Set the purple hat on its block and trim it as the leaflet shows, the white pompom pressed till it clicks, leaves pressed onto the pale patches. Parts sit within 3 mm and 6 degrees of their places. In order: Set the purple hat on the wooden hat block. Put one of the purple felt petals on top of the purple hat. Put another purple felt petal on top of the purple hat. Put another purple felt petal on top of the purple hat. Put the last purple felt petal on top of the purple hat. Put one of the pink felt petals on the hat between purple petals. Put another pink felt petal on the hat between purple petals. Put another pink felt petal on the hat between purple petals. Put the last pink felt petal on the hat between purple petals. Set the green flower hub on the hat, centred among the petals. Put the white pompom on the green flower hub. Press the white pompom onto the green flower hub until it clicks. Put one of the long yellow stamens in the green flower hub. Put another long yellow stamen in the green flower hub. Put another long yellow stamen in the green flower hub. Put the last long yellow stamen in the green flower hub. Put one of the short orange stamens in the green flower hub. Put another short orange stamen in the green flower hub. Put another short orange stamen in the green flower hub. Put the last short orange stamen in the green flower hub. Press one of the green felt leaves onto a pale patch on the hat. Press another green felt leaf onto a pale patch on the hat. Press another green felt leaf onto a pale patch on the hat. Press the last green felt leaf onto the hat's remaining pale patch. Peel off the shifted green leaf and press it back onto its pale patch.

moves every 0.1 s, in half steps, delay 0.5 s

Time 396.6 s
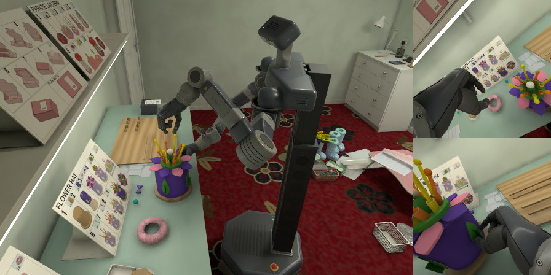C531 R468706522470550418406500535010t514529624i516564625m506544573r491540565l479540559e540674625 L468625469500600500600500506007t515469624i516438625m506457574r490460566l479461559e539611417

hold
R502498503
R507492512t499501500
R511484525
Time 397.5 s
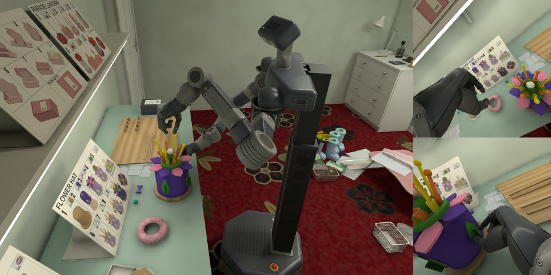C531 R469705524470550418406500534008t515530624i516563625m506544574r491540566l478540559e542674628 L468625469500600500600500506007t515469624i516438625m506457574r490460566l479461559e539611417

R523460605500474500500e534394597
R526458613500472500500e541382589
R526458613500470500500
R524458611500470500500
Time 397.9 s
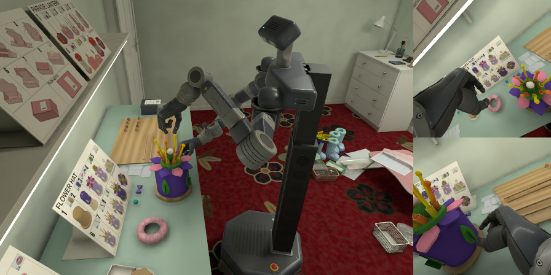C531 R471701531471550418406500533008t515531624i516563625m506544574r491540566l478540559e544669635 L468625469500600500600500506007t515469624i516438625m506457574r490460566l479461559e539611417

R523456612500472500500
R523458612500472500500
R522458611500470500500e539436516
R522458611500470500500e529452509
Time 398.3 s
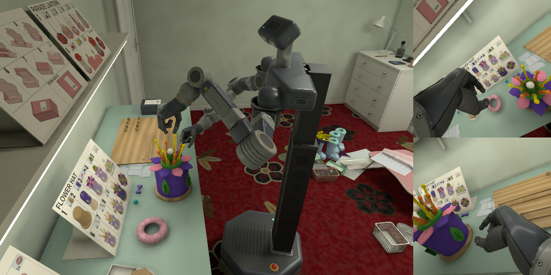C531 R477692556489550414401500513008t515531624i516563625m506544574r491540566l478540559e554642658 L468625469500600500600500506007t515469624i516438625m506457574r490460566l479461559e539611417

R522458611499470498500e518462504
R522458611500470500500
R522458608500472500500
R517464591498476501500
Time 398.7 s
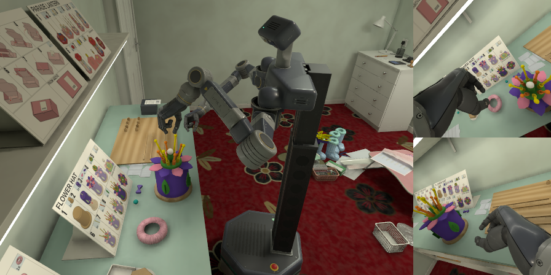C531 R482684578505550413400500494008t515531624i516563625m506544574r491540566l478540559e563627664 L468625469500600500600500506007t515469624i516438625m506457574r490460566l479461559e539611417

R513472568498480501500
R507484537
R503494510500496500500
hold
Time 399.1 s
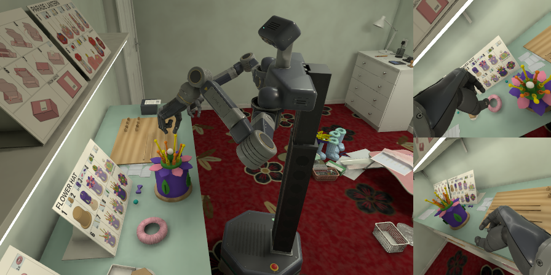C531 R488674605526550417404500470008t515531624i516563625m506544574r491540566l478540559e568617665 L468625469500600500600500506007t515469624i516438625m506457574r490460566l479461559e539611417

hold
hold
hold
R502500499
